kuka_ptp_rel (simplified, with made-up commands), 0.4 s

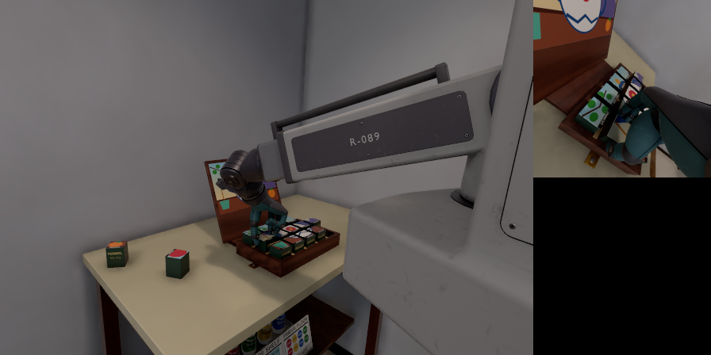R joints -28 72 39 -37 -80 103, 538 137 58, -3 0 -100, 40 -92 -1, 40, tips 15 14 122, 24 70 123, 6 68 122, -8 29 65, -17 31 57. Torso joints 690. Base. Camera -142 427 390, 90 -38 -22, -38 -92 4

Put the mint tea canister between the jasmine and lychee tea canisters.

PTP_REL {A1 0.05, A2 0.08, A3 0.4, A4 0.04, A5 -0.03, A6 -0.10}
GRIP(71.3)
SET_thumb({thumb_x 0.0, thumb_y -11.1, thumb_z 0.8})
SET_index({index_x -1.2, index_y 21.7, index_z -1.2})
SET_middle({middle_x -0.1, middle_y 22.6, middle_z -0.3})
SET_ring({ring_x -1.0, ring_y 0.5, ring_z 7.5})
SET_little({little_x -0.7, little_y 0.1, little_z 4.7})
